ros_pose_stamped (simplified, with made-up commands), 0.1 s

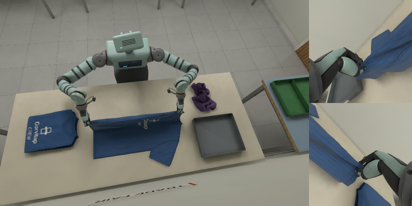R 603 -324 165, 17 0 -99, 99 0 17, 0, tips 15 37 102, 18 51 106, 2 49 105. L 607 301 166, 17 0 -99, -99 1 -17, 1, tips 14 -36 102, 18 -50 105, 4 -50 105. Base. Camera 957 3 1202, -38 12 -92, 16 99 6
right_pose: {position: {x: 0.6028, y: -0.3239, z: 0.1654}, orientation: {x: 0.706, y: 0.703, z: 0.058, w: 0.060}}
right_gripper: {position: 0.0001}
right_thumb: {thumb_x: 0.0149, thumb_y: 0.0373, thumb_z: 0.1020}
right_index: {index_x: 0.0185, index_y: 0.0512, index_z: 0.1057}
right_middle: {middle_x: 0.0021, middle_y: 0.0488, middle_z: 0.1045}
left_pose: {position: {x: 0.6070, y: 0.3008, z: 0.1656}, orientation: {x: -0.703, y: 0.707, z: -0.058, w: 0.060}}
left_gripper: {position: 0.0009}
left_thumb: {thumb_x: 0.0142, thumb_y: -0.0364, thumb_z: 0.1019}
left_index: {index_x: 0.0177, index_y: -0.0499, index_z: 0.1048}
left_middle: {middle_x: 0.0040, middle_y: -0.0498, middle_z: 0.1048}
base: {forward: 0.0000, left: 0.0000, turn_left: 0.000}

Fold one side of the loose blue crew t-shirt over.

right_pose: {position: {x: 0.5876, y: -0.3245, z: 0.1518}, orientation: {x: 0.706, y: 0.704, z: 0.055, w: 0.056}}
right_gripper: {position: 0.0000}
right_thumb: {thumb_x: 0.0170, thumb_y: 0.0632, thumb_z: 0.0867}
right_index: {index_x: 0.0160, index_y: 0.0268, index_z: 0.0935}
right_middle: {middle_x: 0.0035, middle_y: 0.0384, middle_z: 0.0993}
left_pose: {position: {x: 0.5909, y: 0.3013, z: 0.1521}, orientation: {x: -0.703, y: 0.707, z: -0.056, w: 0.058}}
left_gripper: {position: 0.0000}
left_thumb: {thumb_x: 0.0170, thumb_y: -0.0622, thumb_z: 0.0868}
left_index: {index_x: 0.0164, index_y: -0.0278, index_z: 0.0938}
left_middle: {middle_x: 0.0041, middle_y: -0.0388, middle_z: 0.0994}
base: {forward: -0.0001, left: 0.0000, turn_left: 0.000}
